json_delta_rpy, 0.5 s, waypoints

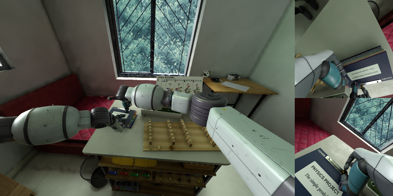R 887 158 54, 0 -2 -100, 100 -2 0, 9, tips 25 39 133, 26 80 135, 9 56 78. L 763 167 77, 94 -25 -25, 30 19 94, 0, tips 22 -43 153, 24 -73 155, 9 -54 93. Base. Head 0 32. Camera 241 -1 573, 85 0 -53, 0 -100 0

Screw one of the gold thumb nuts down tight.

{"right": {"position": {"x": 3.7, "y": 0.6, "z": -1.0}, "rotation": {"roll": 0.9, "pitch": -0.1, "yaw": 41.9}, "grip": 0.04, "thumb": {"thumb_x": -0.1, "thumb_y": 0.3, "thumb_z": 0.0}, "index": {"index_x": 0.0, "index_y": -2.9, "index_z": -1.0}, "middle": {"middle_x": -1.0, "middle_y": -1.6, "middle_z": 14.9}}, "left": {"position": {"x": 0.3, "y": 1.5, "z": -8.0}, "rotation": {"roll": 0.1, "pitch": -0.1, "yaw": 0.1}, "grip": 0.07, "thumb": {"thumb_x": 0.0, "thumb_y": -0.1, "thumb_z": 0.0}, "index": {"index_x": -1.8, "index_y": -15.1, "index_z": 2.5}, "middle": {"middle_x": -0.3, "middle_y": -0.1, "middle_z": 0.4}}, "base": {"forward": 0.1, "left": 0.0, "turn_left": 0.0}, "head": {"pan": -0.1, "tilt": 0.2}}
